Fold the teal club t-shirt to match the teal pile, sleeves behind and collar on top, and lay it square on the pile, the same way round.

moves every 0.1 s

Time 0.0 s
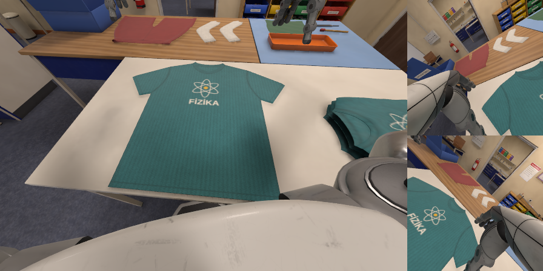C556 R560535359500600500481500598104t509490633i525612635m507613635r489613631e635529311 L443531382500600500519500402104t509510633i525388635m506387635r489387631e386518304 E489556

R499499499 L499499499
E490498
E466494
E433488
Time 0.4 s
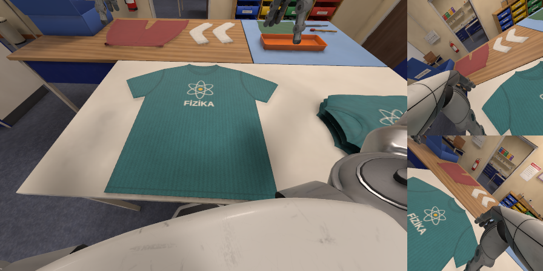C556 R555535361500600500477500597104t509490633i525612635m507613635r489613631e632529316 L437531380500600500523500403104t509510633i525388635m506387635r489387631e384518299 E487556

E401483
E381480
R500499498 L500499498 E378479
E393482
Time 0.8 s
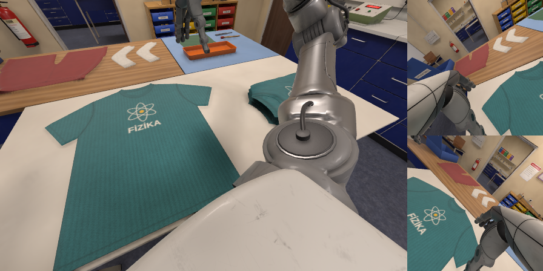C551 R486537368500600500432500573104t509490633i525612635m507613635r489613631e575531367 L374532327500600500568500427104t509510633i525388635m506387635r489387631e367520230 E457551

E424487
hold
hold
hold
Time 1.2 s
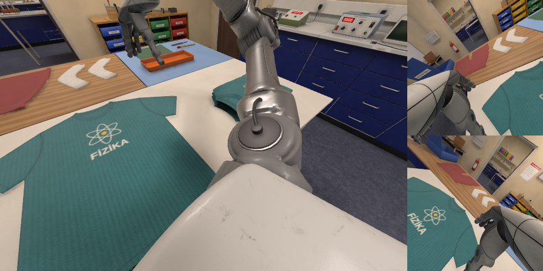C549 R460537362500600500419500558104t509490633i525612635m507613635r489613631e547531378 L358533299500600500581500442104t509510633i525388635m506387635r489387631e371520203 E446549

hold
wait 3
R500497499 L500498498
R500493499e498495501 L500493498e500495501
R500486498e498488501 L500486499e500488501
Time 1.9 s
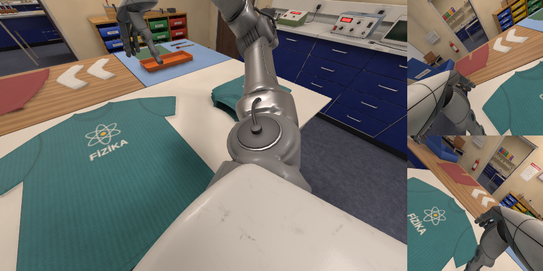C549 R459537362500600500419500558104t509490633i525612635m507613635r489613631e547531378 L358533298500600500581500442104t509510633i525388635m506387635r489387631e371520202 E446549

R501480498e498482501 L501480499e500482502
R501475498e497479501 L501476498e500479502
R500471498e496476500 L501471498e501476502
R500475498e496479500 L500475498e501479502
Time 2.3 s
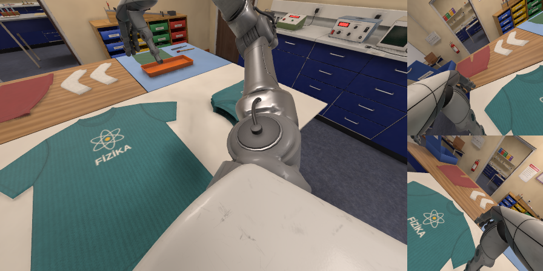C549 R459535361500600500419500558104t509490633i525612635m507613635r489613631e546531378 L358531298500600500581500442104t509510633i525388635m506387635r489387631e371519202 E446549

R501480499e497483501 L500481498e500483502
R500481499e498482501 L500482499e499483501
R500477498e498479501 L501477499e500479502
R501477498e498479500 L501476498e500479501
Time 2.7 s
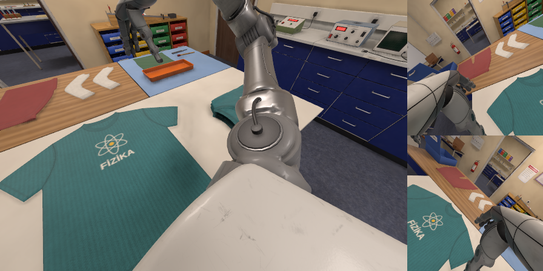C549 R459535361500600500419500558104t509490633i525612635m507613635r489613631e546531378 L358531298500600500581500442104t509510633i525388635m506387635r489387631e371520202 E446549

R501478498e498480500 L501478498e500480501
R500479498e498481501 L500480498e500481501
R500480499e498481501 L500481498e499482501
R500478499e498480501 L500479498e499480501
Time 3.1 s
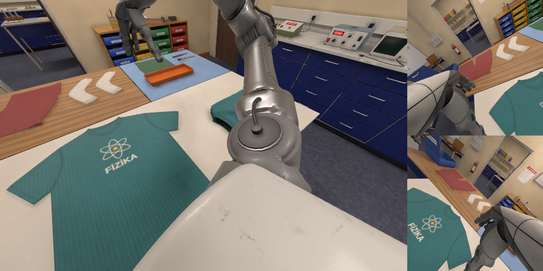C549 R459535361500600500419500558104t509490633i525612635m507613635r489613631e546530378 L358531298500600500581500442104t509510633i525388635m506387635r489387631e371518202 E446549

R500477498e498478500 L500477498e500479502
R501479498e498480500 L501478498e500481502
R501484498e500484501 L501484498e499484501
R500491498e500490501 L500492499e499490500
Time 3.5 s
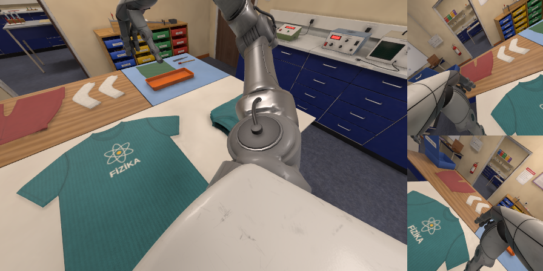C549 R460536361500600500418500558104t509490633i525612635m507613635r489613631e546531378 L358532298500600500581500442104t509510633i525388635m506387635r489387631e371520202 E446549

hold
R500499499
hold
hold
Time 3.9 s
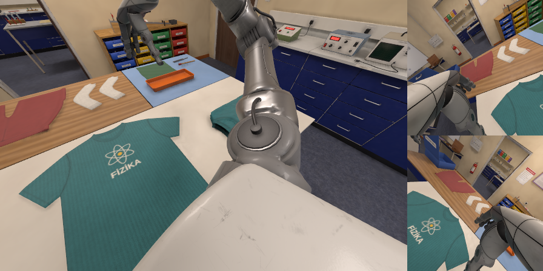C549 R459537361500600500419500558104t509490633i525612635m507613635r489613631e547531378 L358533298500600500581500442104t509510633i525388635m507387635r489387631e371520202 E446549

hold
B500501498
B499503492
B498505483
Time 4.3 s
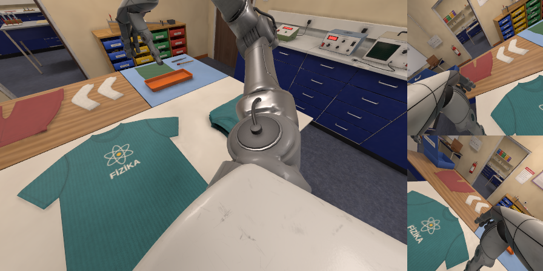C549 R459537361500600500419500558104t509490633i525612635m507613635r489613631e546531379 L358533298500600500581500442104t509510633i525388635m506387635r489387631e371520201 E446549

B496508474
B495511466
B495514458
B494516450
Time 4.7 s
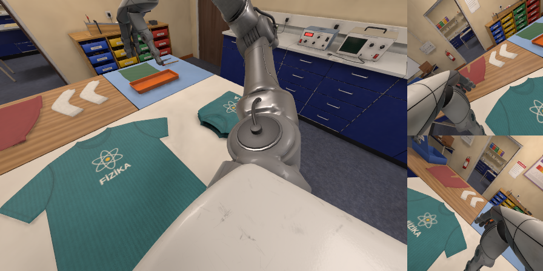C549 R459537361500600500419500558104t509490633i525612635m507613635r489613631e544531380 L358533298500600500581500442104t509510633i525388635m506387635r489387631e371520200 E446549

B493518443
B493520437
B492522432
B492523427
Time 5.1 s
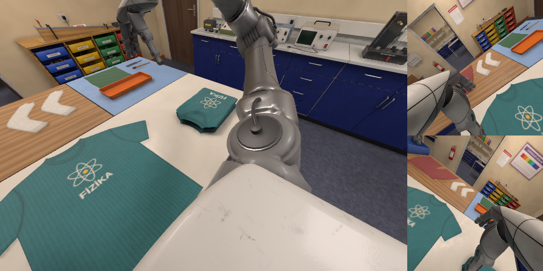C549 R459537361500600500419500558104t509490633i525612635m507613635r489613631e543531380 L358533298500600500581500442104t509510633i525388635m506387635r489387631e372520199 E446549

B491525422
B491526419
B491527418
B491527417
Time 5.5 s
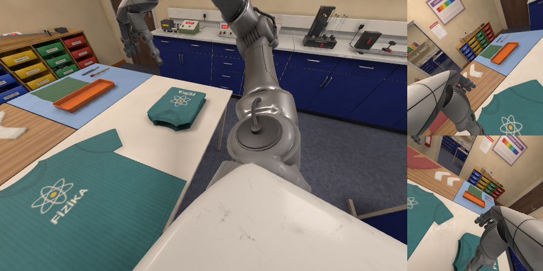C549 R459537361500600500419500558104t509490633i525612635m507613635r489613631e542531381 L358533298500600500581500442104t509510633i525388635m506387635r489387631e372520199 E446549

B490527416
L501499498 B491526417
B491526418
B491526420
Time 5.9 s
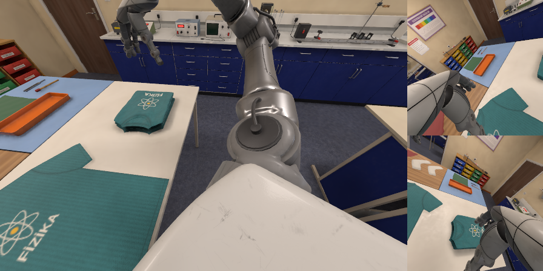C549 R459537361500600500419500558104t509490633i525612635m507613635r489613631e542531381 L358533298500600500581500442104t509510633i525388635m507387635r489387631e372520199 E446549

B491525424
B492523429
B492521434
B493519439
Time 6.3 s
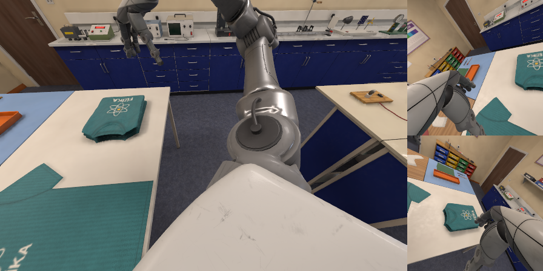C549 R459537362500600500419500558104t509490633i525612635m507613635r489613631e544531380 L358533298500600500581500442104t509510633i525388635m507387635r489387631e372520200 E446549

B494517446
B494515453
B495512461
B496510469
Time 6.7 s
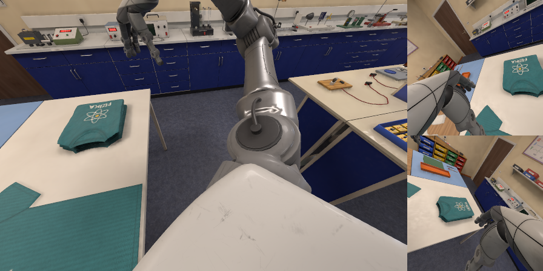C549 R459537362500600500419500558104t509490633i525612635m507613635r489613631e547531379 L358533298500600500581500442104t509510633i525388635m506387635r489387631e371520202 E446549

B497507478
B498504486
hold
hold
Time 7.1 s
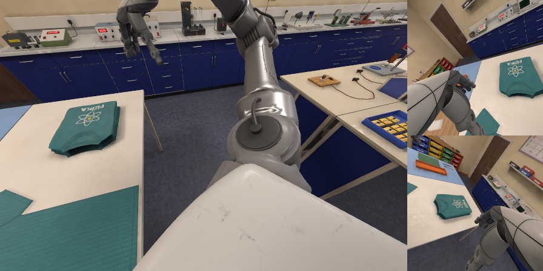C549 R459537362500600500419500558104t509490633i525612635m507613635r489613631e547531378 L358533298500600500581500442104t509510633i525388635m506387635r489387631e371520202 E446549

hold
hold
hold
E509500
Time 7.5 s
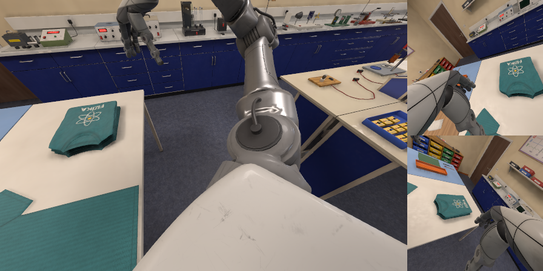C549 R460537362500600500419500558104t509490633i525612635m507613635r489613631e547531378 L358533298500600500581500442104t509510633i525388635m506387635r489387631e371520202 E446549

E532498
E564497
E598495
E624494
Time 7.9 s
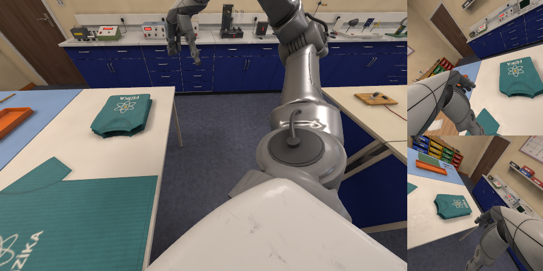C548 R497537369500600500438500578104t509490633i525612635m507613635r489613631e586531360 L382533336500600500562500422104t509510633i525388635m506387635r489387631e368520240 E462548

E639493
E641493
E630494
E605495
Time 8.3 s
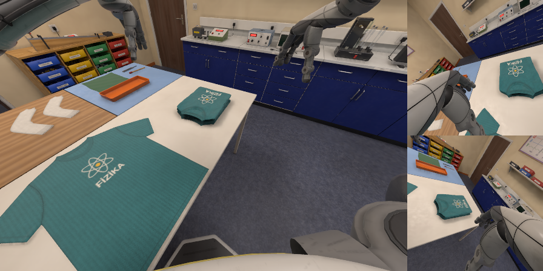C546 R573538350500600500491500600104t509490633i525612635m507613635r489613631e643532294 L459534386500600500509500400104t509510633i525388635m506387635r489387631e394521313 E495546

E570497
hold
hold
hold
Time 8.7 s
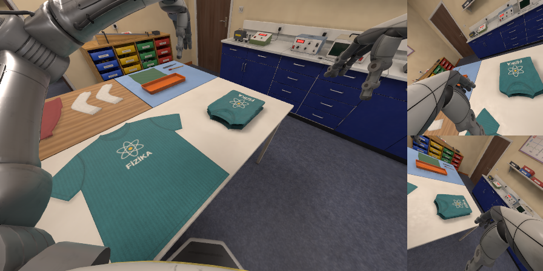C546 R593538335500600500509500600104t509490633i525612635m507613635r489613631e652532268 L487534391500600500491500400104t509510633i525388635m506387635r489387631e411521332 E505546

hold
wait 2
R498500499 L498500499
R495503498500501500500t501503501i500496501m500496500r500496500 L495503500500501500500t501496501i500504501m500504500r500504500
R492507497t501507501i500493501m500493500r500493500e499497500 L492507501t501493501i500507501m500507500r500507500
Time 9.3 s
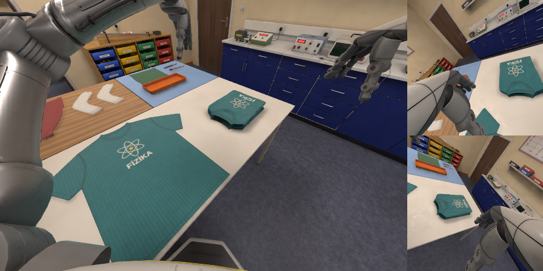C546 R593539335500600500510500599104t509490633i525611635m507612635r489612631e651532268 L487534391500600500490500401104t509509633i525389635m506388635r489388631e410522332 E506546

R488510496500502500500t502510501i500491500m500490500r500490500e500495498 L488512502500502500500t502490500i500510500m500510500r500510500
R485514495500503500500t502510500i500491499m500489500r500490500e498497503 L484516503500503500500t502490500i500510500m500511500r500510500
R481518495500504500500t501509499i500490499m500489500r500489500 L480519504500504500500t502490500i500510500m500511500r500511500
R478522495500505500500t501509500i500490500m500489500r500489500 L477523505500505499500t502490500i500510500m500511500r500511500
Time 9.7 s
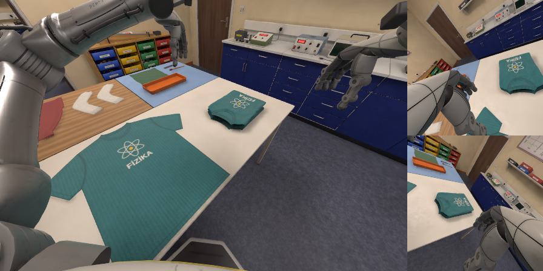C546 R586546333500600500515500599075t511505634i525596635m506597635r489597631e651531269 L480542394499600500485500401075t511495634i525404636m506404635r489403631e404526330 E506546

R475526494500506500500t501504500i500494500m500495500r500495500e494503517 L474528507500506499500t500496500i500501500m500501500r500505500
R472529493500506500500t501504500i500495500m500495500r500495500e492499518 L472531507500506500500t501481499i500508500m500505500r500504500
R470531492500506500500t501503500e490499522 L469533508500506500500t500499500i500501500m500502500
R469533491500506500500t501503500r500498500e487498526 L468535508500507500500t500501500i500503500m500504500r500503500
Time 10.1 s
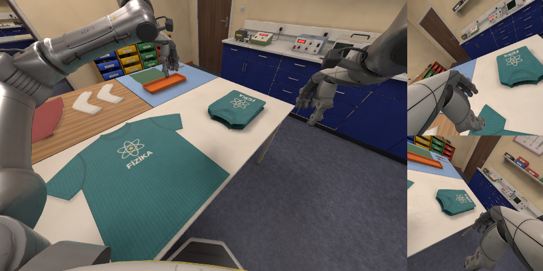C546 R575559331500600500525500597064t512510634i525590635m506590635r489591631e648531276 L468556397500600500476499403060t513485634i525410636m506409635r489408631e394535326 E506546

R468534491500507500500t500506500i500496500m500498500e483495530 L467536509500507500500t499506500
R468534491500507500500t500501500i500500501m500499500e479495534 L467536509500507499500r500501500
R468533492500507500500i500501500m500501500e477492535 L467536508500507499500
R469533492500507500500m500501500e470488536 L468536508501507500500
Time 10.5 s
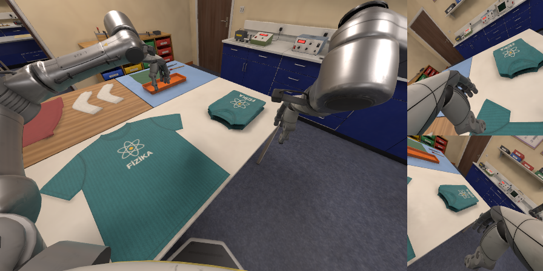C546 R561574327500600500535500594061t512512634i525590636m506590635r489591631e640528290 L455572401500600499465499406063t512488634i525410636m506410635r489410631e384543319 E506546

R469534491500507500500e466486537 L468536508501507500500
R469534491500507500500e461485538 L468535508500506500500
R469534491500507500500e456485538 L468535509500506500500
R469533491500507500500e451487537 L469536509500507500500
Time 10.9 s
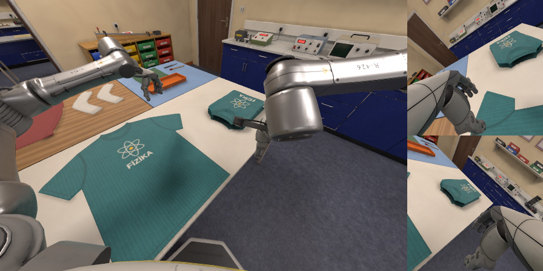C546 R550588324500600500543500590062t512512634i525590635m506590635r489591631e623522306 L443586405500600500457499410063t512488634i525410636m506410635r489410631e378550313 E506546

R469533492500507501500e447494535 L469536508500507500500
R469534492500507501500e444496533 L469535508501507500500
R470534491500507500500e442502530 L469535508501507500500
R470533491500506500500e440507525 L469535508500507500500
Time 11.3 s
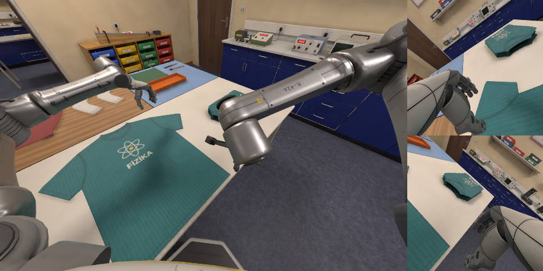C546 R535605321500600500554500584062t512512634i525590635m506590635r489591631e598520320 L428603410500600500446500416063t512488634i525410636m506410635r489410631e375555310 E506546

R470534492500506500500e443513522 L469535508500506500500
R471533492500507500500e448521519 L470534509501506500500
R472532491500507500500e449519514 L471534508501507500500
R473531492500506501500e453517509 L473532507500506501500
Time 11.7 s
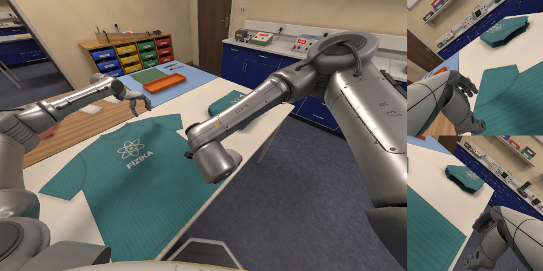C546 R524618318501600500561500579062t512512634i525590635m506590635r489591631e574527328 L416617413501600500439500421063t512488634i525410636m506410635r489410631e376562310 E506546

R476527493500505501500 L476527506500505501500
R479523493500505501500 L479523505500505500500
R483520494500504500500 L483519505501504500500
R486517495500503500500 L486516504501503501500
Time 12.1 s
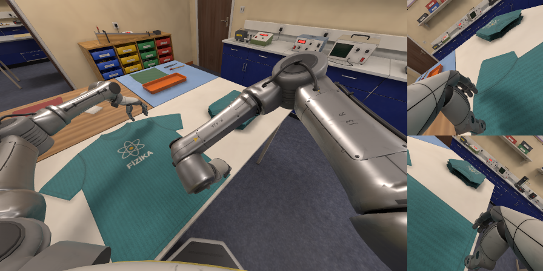C546 R514629316501600500567500574062t512512634i525590635m506590635r489591631e560536330 L406629416501600500433500426063t512488634i525410636m506410635r489410631e380568312 E506546

R489513496500503501500 L489512503500502501500
R492508497 L492508501500502501500
R497504498 L497504500
R500501498501500500500
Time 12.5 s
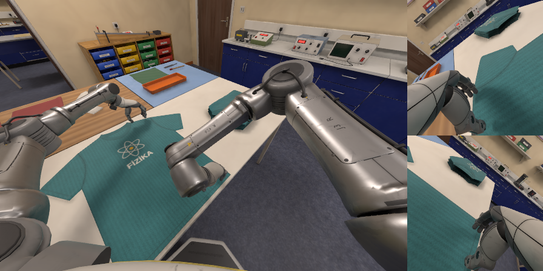C546 R511633315500600500569500573062t512512634i525590635m506590635r489591631e556540331 L403633417500600500431500427063t512488634i525410636m506410635r489410631e382570314 E506546

hold
hold
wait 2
L501497498
R502499499 L502496497
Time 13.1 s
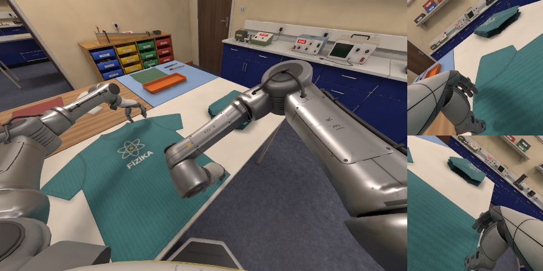C546 R511633315500600500569500573062t512512634i525590635m506590635r489591631e556540331 L403633417500600500431500427063t512488634i525410636m506410635r489410631e382570314 E506546

hold
hold
hold
R501502499 L501502499
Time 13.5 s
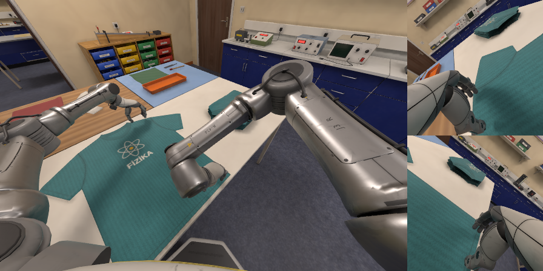C546 R511633315500600500569500573062t512512634i525590635m506590635r489591631e556540331 L403632417500600500431500427063t512488634i525410636m506410635r489410631e382570314 E506546

R501506499 L502506499
R501509499 L502509499
R501510499499501500500 L501510499
R501510499 L501509499
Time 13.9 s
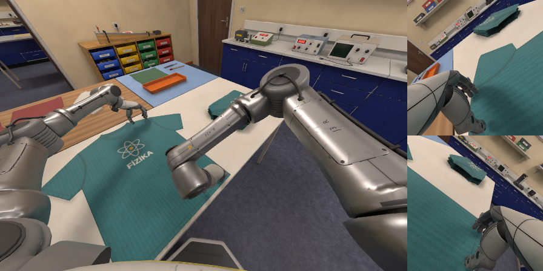C546 R511636315501600500569500572062t512512634i525590635m506590635r489591631e556543331 L403636417500600500431500427063t512488634i525410636m506410635r489410631e383572314 E506546

R501508499500500501500 L501507499
R500504499 L502504498
hold
L501498499
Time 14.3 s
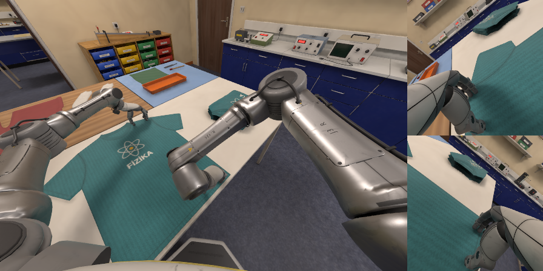C546 R511639315500600500569500572062t512512634i525590635m506590635r489591631e555545331 L403639417500600500431500427063t512488634i525410636m506410635r489410631e384573314 E506546

hold
L501498499
hold
R501500499 L501499498
R501501499 L501500498
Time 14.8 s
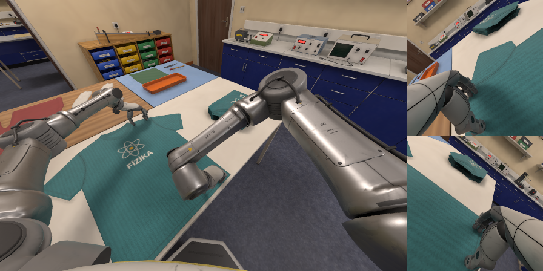C546 R511639315500600500569500572062t512512634i525590635m506590635r489591631e555545331 L403639417500600500431500427063t512488634i525410636m506410635r489410631e384573314 E506546

L501501498
hold
R501500498 L501499499
L501499499
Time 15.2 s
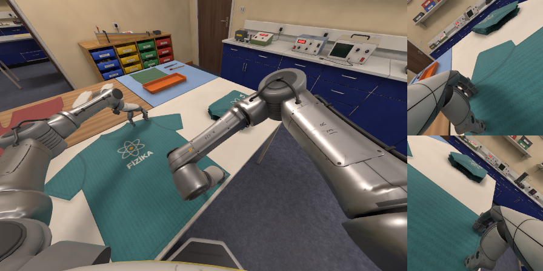C546 R511639315500600500569500572062t512512634i525590635m506590635r489591631e555545331 L403640417500600500431500427063t512488634i525410636m506410635r489410631e384574315 E506546

R501501499 L501500499
hold
R501501499 L501501498
R501501499 L501502498i500500499
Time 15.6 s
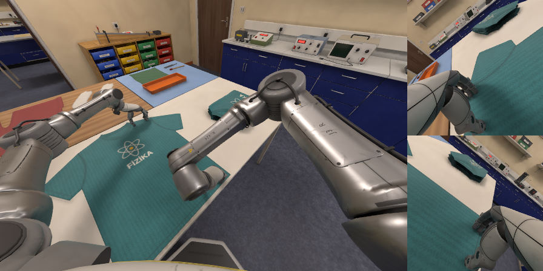C546 R511640315500600500569500572062t512512634i525590635m506590635r489591631e555546331 L403640417500600500431500427063t512488634i525410636m506410635r489410631e384574315 E506546

R500502499
R500502499
Li500501500
hold
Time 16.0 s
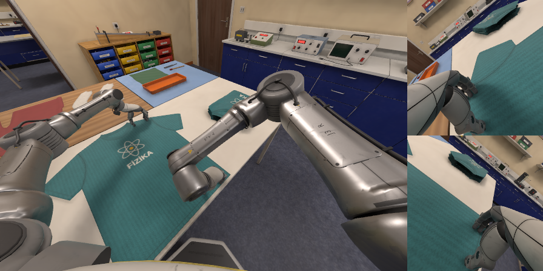C546 R511640315500600500569500572062t512511634i525590635m506590635r489591631e555546331 L403640418500600500431500427063t512489634i525410635m506410635r489410631e384574315 E506546

hold
R501501500
Ri500499500m500499500 Lt500499500
L501502498
R500502499t500501500
Li500501501
Ri500500501m500500501
L500503499
hold
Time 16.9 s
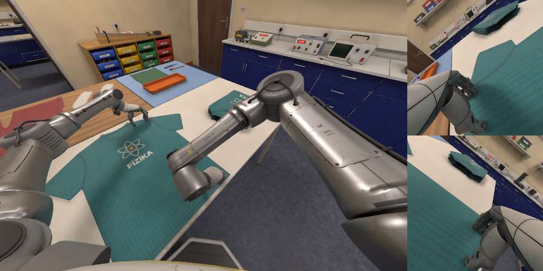C546 R511640315500600500569500572062t512512634i525590636m506590635r489591631e555546331 L403640418500600500431501427063t512488634i525410636m506410635r489410631e384574315 E506546

L501503498m500500501
Li500501500
Ri501500500
R501501499
Lt500499500
Ri500500499 Li500500499
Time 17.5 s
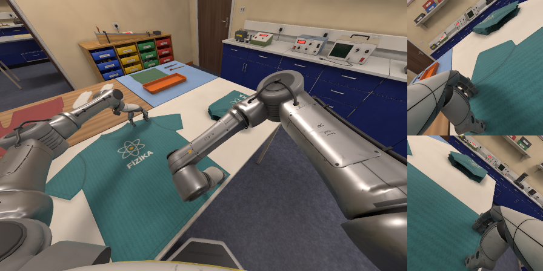C546 R511640315500600500569500572062t512512634i525590635m507590635r489591631e555546331 L403640418500600501431501427062t512488634i525410635m506410636r489410631e384574315 E506546

hold
Rt501504500i500498500m500496500r500497500 Lt501496500i500503500m500504500r500503500
Rt501505500i500495500m500495500r500495500 Lt501495500i500506500m500505500r500505500
R500502499i500495500m500495500r500495500 L500502498m500505500r500505500
Rt501504500i500495500m500495500r500495500 Lt501495500i500505500m500505500r500505500
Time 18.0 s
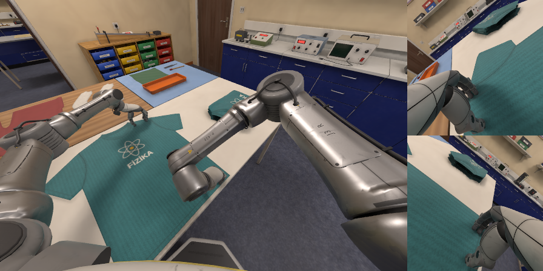C546 R511640315500600500569500572055t513515634i525586635m507586635r489586631e555546331 L403640418500600500431500427056t513486634i525414635m506414635r489414631e384574315 E506546

Rt501504500i500495500m500495500r500495500 L501503498i500505500m500505500r500505500
Rt501504500i500495500m500495500r500495500 Lt501496500i500505500m500505500r500505500
Rt501504500i500495500m500495500r500495500 Lt501496500m500505500r500505500
R501501500t501504500i500495500m500496500r500495500 Lt501495500i500505500m500505500r500505500
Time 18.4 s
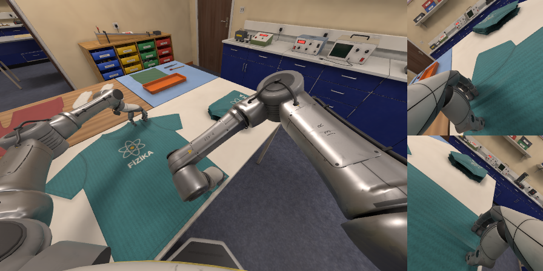C546 R511640315500600500569500572047t513518634i525581635m507581635r489580631e555546331 L403640418500600500431500427048t513483634i525419635m506420635r489420631e384574315 E506546

Rt501504500i500495500m500496500r500495500 Lm500504500r500505500
R501502499t501504500i500495500m500496500r500495500 Lt501495500i500504500m500504500r500505500
Rt501504500i500495500m500496500r500495500 Lt501495500i500504500m500504500r500505500
Rt501505500i500496500m500496500r500495500 Lt501495500i500504500m500504500r500505500
